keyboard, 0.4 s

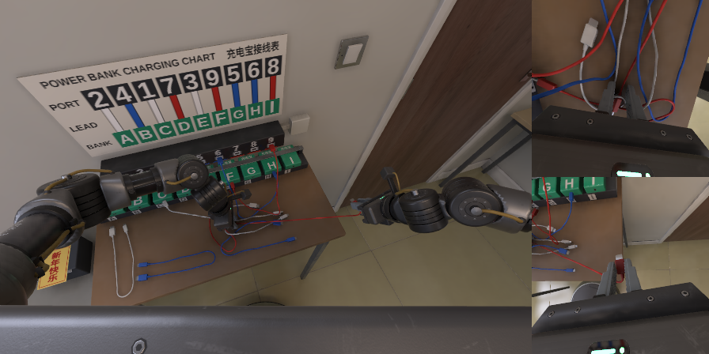R 271 623 324, -27 82 50, 88 0 47, 16. L -108 753 324, 20 98 3, 11 0 -99, 20. Base. Head 0 56. Camera 771, 0 83 56, 100 0 0

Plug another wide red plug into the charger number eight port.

R> d4 r1 w4 x16 L> x1
